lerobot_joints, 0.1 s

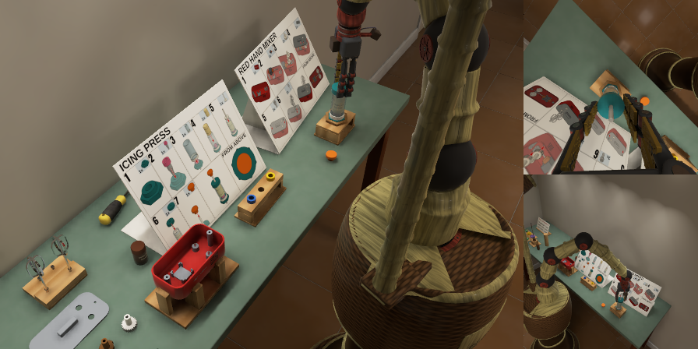R joints 28 18 28 92 0 42 -90, 536 -268 1041, 1 0 -100, -88 47 -1, 52. Torso joints 329. Base. Camera -315 750 1960, 54 -45 -71, -63 -77 1
{"j1.pos": 28.0, "j2.pos": 17.7, "j3.pos": 28.2, "j4.pos": 91.9, "j5.pos": 0.2, "j6.pos": 41.8, "j7.pos": -90.4, "grip.pos": 40, "t1.pos": 328.8, "forward.pos": 0.0, "left.pos": 0.0, "turn_left.pos": 0.0}

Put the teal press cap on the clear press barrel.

{"j1.pos": 28.1, "j2.pos": 17.6, "j3.pos": 28.4, "j4.pos": 91.9, "j5.pos": 0.3, "j6.pos": 41.5, "j7.pos": -57.5, "grip.pos": 34, "t1.pos": 328.7, "forward.pos": 0.1, "left.pos": 0.1, "turn_left.pos": 0.0}
